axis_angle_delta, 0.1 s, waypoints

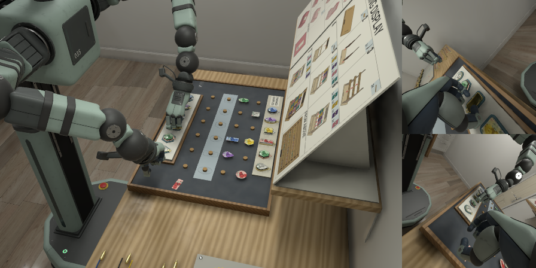R 417 -257 80, 0 0 -100, 1 100 0, 8, tips 14 25 91, 15 54 92, 5 36 63, -8 33 55. L 404 -26 43, -7 5 -100, 4 100 5, 12, tips 15 -22 91, 14 -57 92, 5 -37 62, -8 -34 55. Base. Camera 737 -904 805, -20 73 -65, 97 25 -3

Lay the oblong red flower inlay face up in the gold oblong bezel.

right position: 1.9 0.5 -0.5; rotation: 0.00 -0.01 -1.00 29.5; gripper: 0.9; thumb: 0.0 0.1 -0.1; index: 0.0 0.1 0.0; middle: 0.0 0.1 0.0; ring: 0.0 0.0 0.0
left position: 0.7 5.3 3.0; gripper: 1.2; thumb: 0.0 0.0 0.0; index: 0.0 0.0 0.0; middle: 0.0 0.0 0.0; ring: 0.0 0.0 -0.1
base: 0.0 0.0 0.0
